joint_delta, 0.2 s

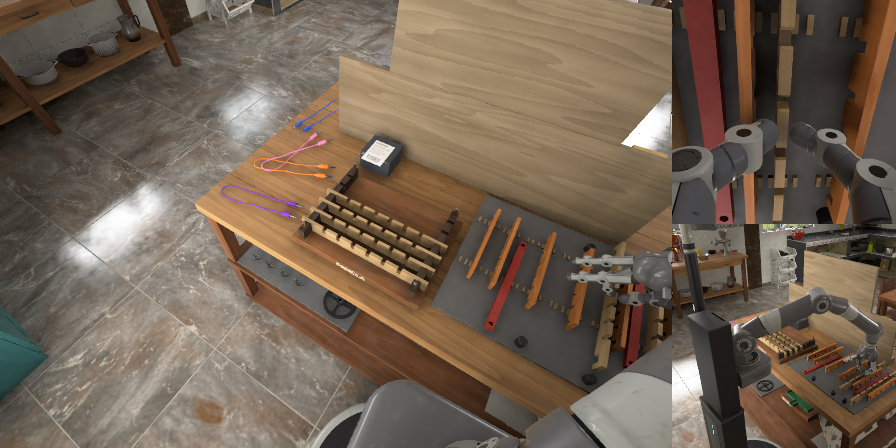R joints 31 60 8 68 -21 62 -126, 678 -286 68, 0 7 -100, 8 99 7, 8, tips 0 -17 176, 30 125 157, 0 15 178, -30 122 159. Torso joints 831. Base. Camera 5 192 871, 52 29 -81, 48 -88 0

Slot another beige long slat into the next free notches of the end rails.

R500507500501502491504501t500500500i500500500m500500500r500503497 B500500500
